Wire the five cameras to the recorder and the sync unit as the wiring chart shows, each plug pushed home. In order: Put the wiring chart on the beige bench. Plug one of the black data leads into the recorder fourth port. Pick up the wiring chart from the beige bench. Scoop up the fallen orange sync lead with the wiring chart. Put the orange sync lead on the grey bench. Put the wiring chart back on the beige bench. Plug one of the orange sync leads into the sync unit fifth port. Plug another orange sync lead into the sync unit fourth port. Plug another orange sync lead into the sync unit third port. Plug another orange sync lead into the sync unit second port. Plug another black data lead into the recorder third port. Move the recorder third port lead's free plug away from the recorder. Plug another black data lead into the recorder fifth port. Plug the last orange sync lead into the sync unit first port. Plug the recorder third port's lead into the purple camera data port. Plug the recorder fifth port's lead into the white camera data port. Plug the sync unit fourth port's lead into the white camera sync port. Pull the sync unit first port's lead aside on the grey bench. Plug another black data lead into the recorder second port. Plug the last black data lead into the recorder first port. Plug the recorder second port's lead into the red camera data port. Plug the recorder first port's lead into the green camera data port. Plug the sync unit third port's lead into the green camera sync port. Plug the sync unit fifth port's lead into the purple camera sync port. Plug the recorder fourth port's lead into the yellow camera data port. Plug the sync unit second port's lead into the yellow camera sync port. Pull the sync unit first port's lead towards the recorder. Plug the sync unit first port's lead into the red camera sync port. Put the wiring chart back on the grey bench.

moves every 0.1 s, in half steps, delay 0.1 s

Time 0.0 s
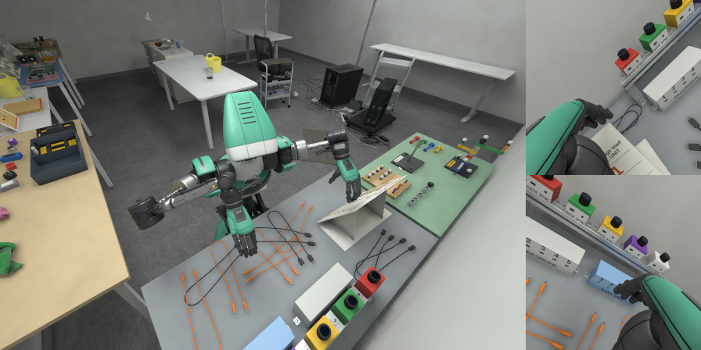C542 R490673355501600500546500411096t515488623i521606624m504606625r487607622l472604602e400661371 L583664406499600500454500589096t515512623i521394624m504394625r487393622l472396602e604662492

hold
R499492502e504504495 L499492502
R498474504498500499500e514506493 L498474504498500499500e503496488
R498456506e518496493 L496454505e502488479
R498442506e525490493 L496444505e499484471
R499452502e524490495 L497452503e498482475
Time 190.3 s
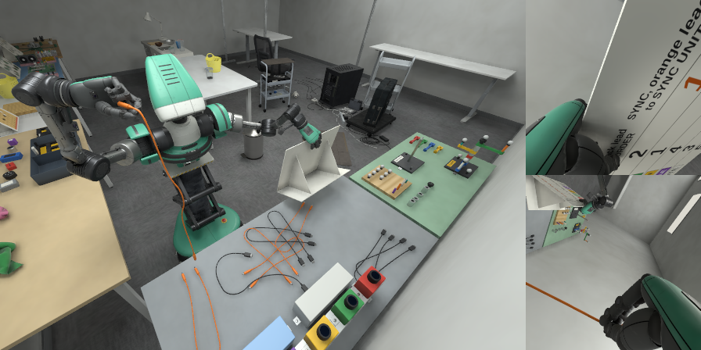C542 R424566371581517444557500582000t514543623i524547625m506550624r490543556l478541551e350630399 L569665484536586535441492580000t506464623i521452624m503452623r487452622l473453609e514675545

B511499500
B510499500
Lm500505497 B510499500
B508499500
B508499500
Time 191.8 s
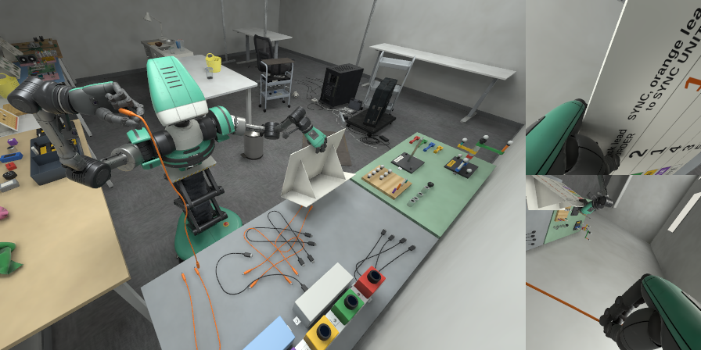C542 R429566363581517444557500582000t514543623i524547625m506550624r490543556l478541551e355630391 L573665476536586535441492580000t506464623i521452624m504451623r488452622l473453609e519675537

B505499500
B507500500
Lm500504498r501505498 B507499500
B508499500
Lm501503499r501506497 B509499500
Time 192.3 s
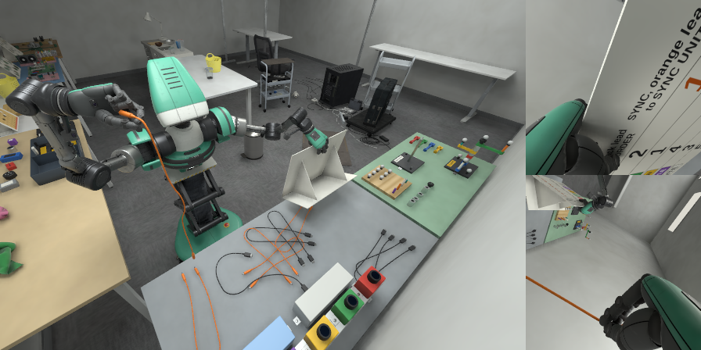C542 R430566360581517444557500582000t514543623i524547625m506550624r490543556l478541551e356630388 L575665473536586535441492580000t506464623i521452624m504451623r488452622l473453609e520675534

B510499500
B510498500
Lm500505498r502506497 B511498500
B512499500
B512499500
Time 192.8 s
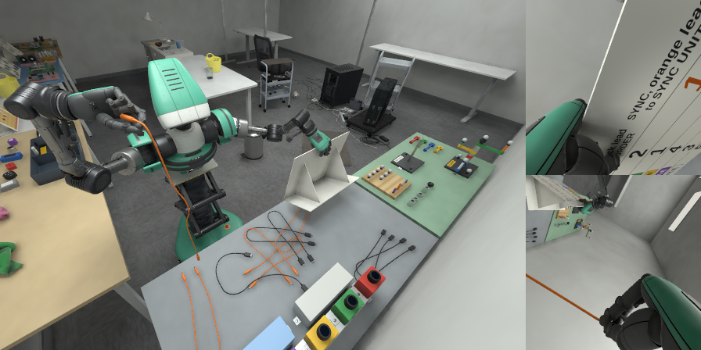C542 R432566356581517444557500582000t514543623i524547625m506550624r490543556l478541551e359630384 L577665469536586535441492580000t506464623i521452624m504451624r487452622l473453609e523675530

Lm501503498r501504498 B511499500
B511498500
B511499500
Lm500505497r500504498 B511498500
B510499500
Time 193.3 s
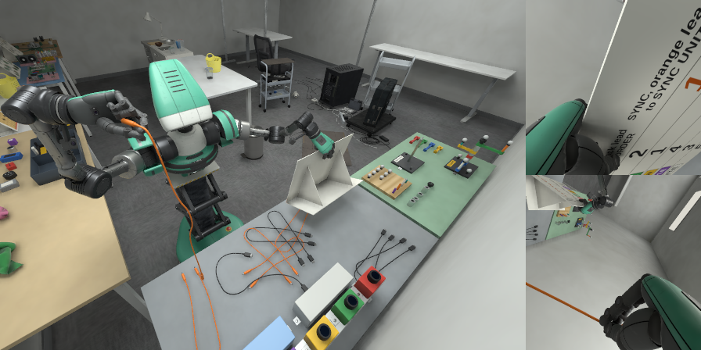C542 R435566351581517444557500582000t514543623i524547625m506550624r490543556l478541551e361630379 L580665464536586535441492580000t506464623i521452624m504451624r488452622l473453609e526675525

B510498500
Lm501503498r501505498 B509499500
B508499500
B507500500
Lm500505498 B506499500
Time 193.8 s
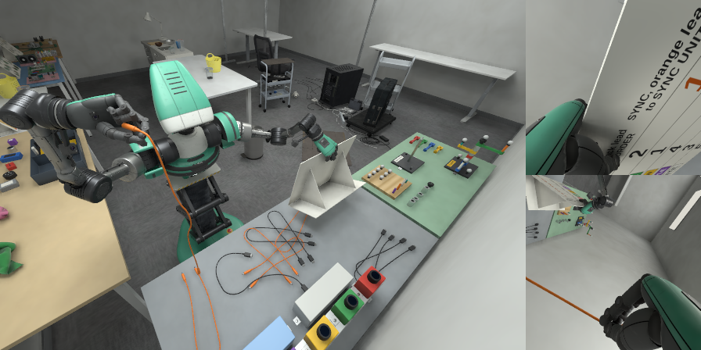C542 R438566346581517444557500582000t514543623i524547625m506550624r490543556l478541551e364630375 L582665460536586535441492580000t506464623i521452624m504451623r488452622l473453609e528675521

B505499500
B504499500
hold
Lm501503498l502503499
B501500500
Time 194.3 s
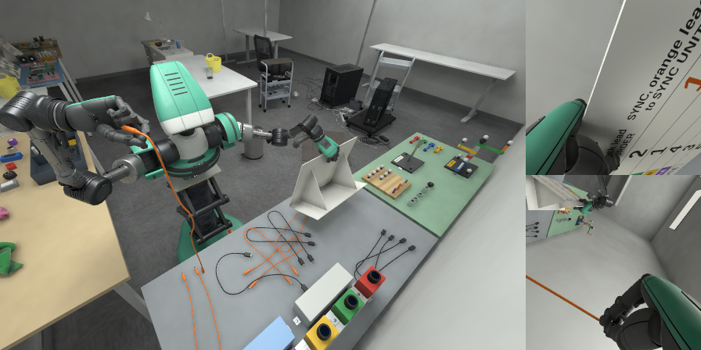C542 R439566344581517444557500582000t514543623i524547625m506550624r490543556l478541551e365630373 L583665458536586535441492580000t506464623i521452624m504452624r488452622l473453609e529675519

B502500500
Li498517491m500505497l502503498 B504500500
B506499500
B508499500
Lm501503499 B509499500
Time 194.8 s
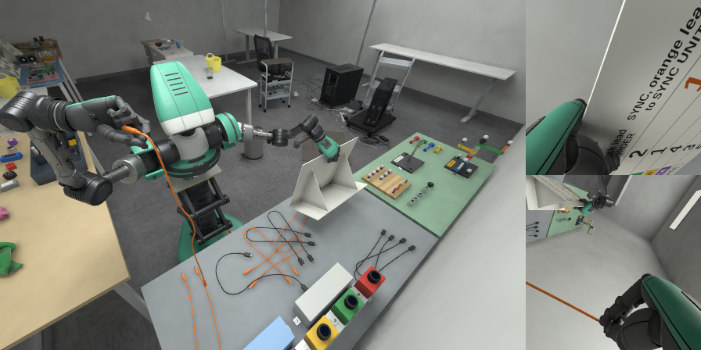C542 R440566343581517444557500582000t514543623i524547625m506550624r490543556l478541551e366630371 L584665457536586535441492580000t506464623i521452624m504451623r488452622l473452609e530675518

B510499500
B511498500
Lm500505497r501506497 B511499500
B510499500
B510499500
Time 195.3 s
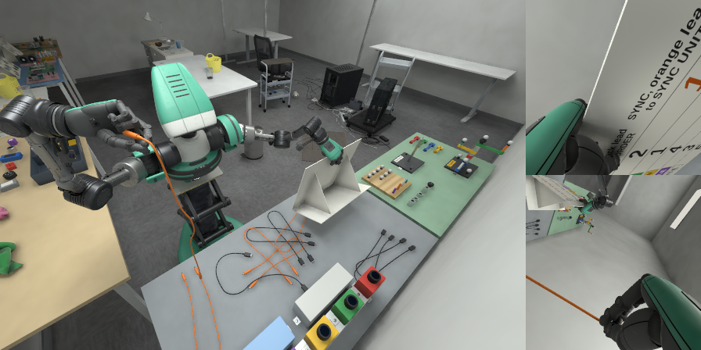C542 R442566339581517444557500582000t514543623i524547625m506550624r490543556l478541551e368630367 L587665452536586535441492580000t506464623i521452624m504451624r488452622l473452609e532675513

Lm501503498r501505497l501503499 B509498500
B508499500
B506499500
Lm500505497r500504498 B505500500
hold
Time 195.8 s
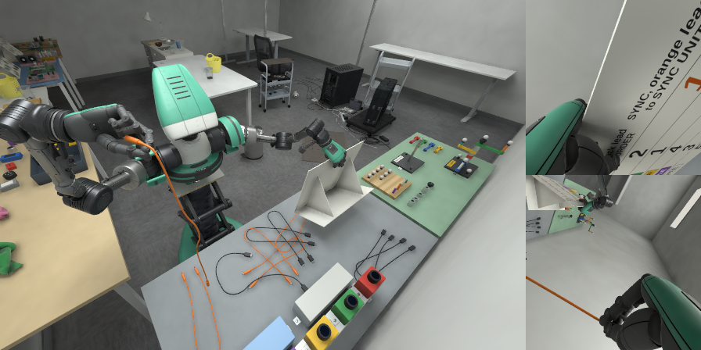C542 R444566335581517444557500582000t514543623i524547625m506550624r490543556l478541551e370630363 L589665448536586535441492580000t506464623i521452624m504451623r488452622l473452609e534675510

hold
Lm501503499r501506497
hold
hold
Lm500505497r502507497
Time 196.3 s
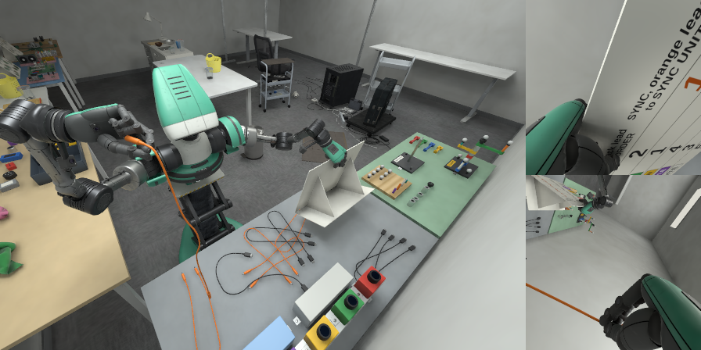C542 R445566335581517444557500582000t514543623i524547625m506550624r490543556l478541551e371630363 L589665448536586535441492580000t506464623i521452624m504451624r487452622l473452609e535675509

hold
hold
Lm501503498r501506497
R490502500
R477508500
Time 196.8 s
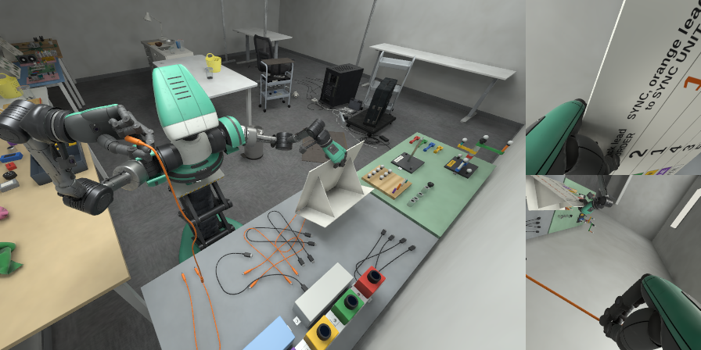C542 R445566335581517444557500582000t514543623i524547625m506550624r490543556l478541551e371630363 L589665448536586535441492580000t506464623i521452624m504451623r488452622l473453609e535675509

R466514499 Lm500505498
R458516499
R458516499
R460516500 Lm501503498
R461516498
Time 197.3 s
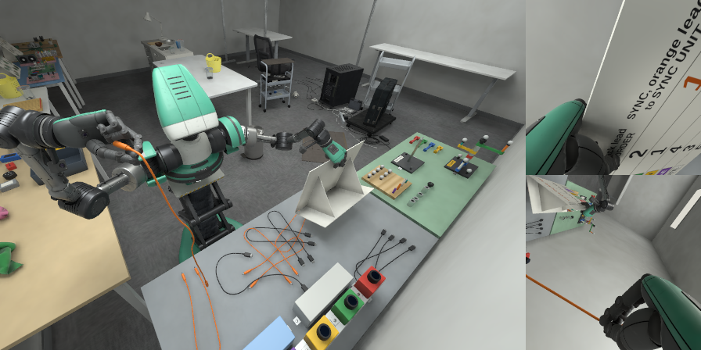C542 R437569334581517444557500582000t514543623i524547625m506550624r490543556l478541551e365634362 L589665448536586535441492580000t506464623i521452624m503452624r487452622l473453609e535675509

R461516498
R460514500 Lm500505497
R460516500
R461516498
R461514498 Lm501503499
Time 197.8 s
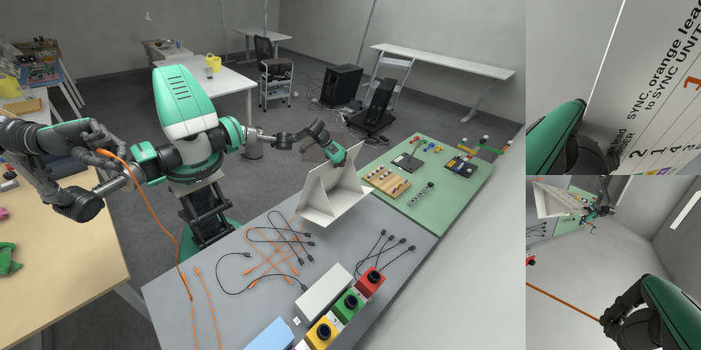C542 R427573334581517444557500582000t514543623i524547625m506550624r490543556l478541551e358639362 L589665448536586535441492580000t506464623i521452624m504451623r487452622l473453609e535675509

R461516498
R460516500500502500500
R461516498 Lm500505497
R461514498
R468518499
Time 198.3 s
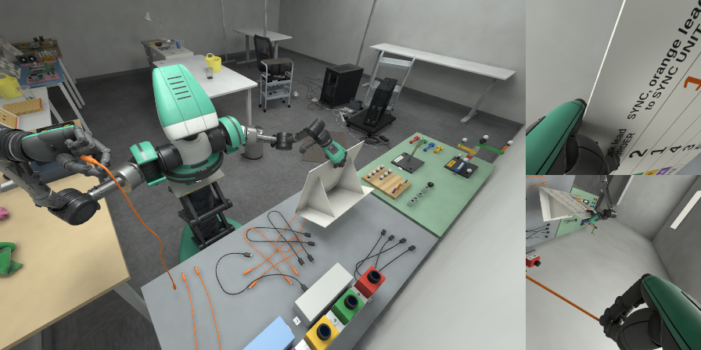C542 R418578334580517443558500582000t514543623i524547625m506550624r490543556l478541551e351643363 L589665448536586535441492580000t506464623i521452624m504451624r487452622l473453609e535675509

R483526500 Lm501503498
R496530499
R500530500
R506536489 Lm500505498
R517548468
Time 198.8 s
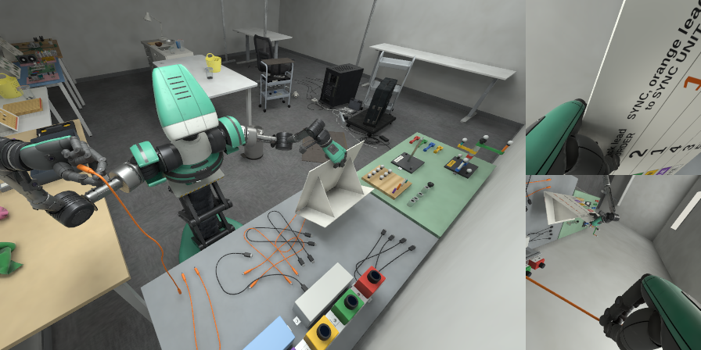C542 R414584333580517443558500582000t514543623i524547625m506550624r490543556l478541551e345649365 L589665448536586535441492580000t506464623i521452624m504451623r487452622l473453609e535675509

R527558450
R529562442 Lm501503498
R529562442
R528560443
R529560444 Lm500505497
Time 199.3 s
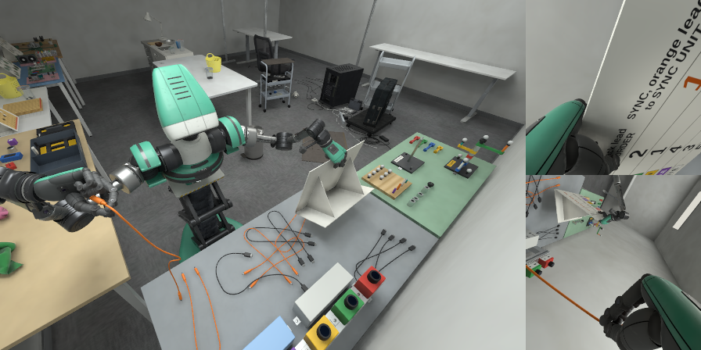C542 R420598322580517443558500582000t514543623i524547625m506550624r490543556l478541551e344656365 L589665448536586535441492580000t506464623i521452624m504451624r487452622l473453609e535675509

R529560444
R532560444
R534560445 Lm501503499r502507497
R535560446
R537560448
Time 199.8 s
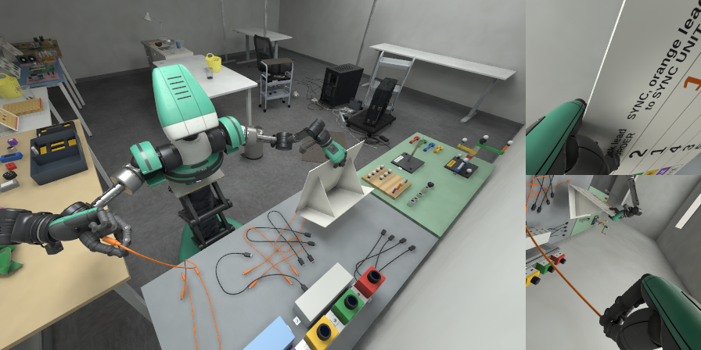C542 R428613308581517443558500582000t514543623i524547625m506550624r490543556l478541551e348661363 L589665448536586535441492580000t506464623i521452624m503451623r488452622l473453609e535675509

R540560450 Lm500505497r501506497
R540560453
R545560456
R548560459 Lm501502499
R554560465
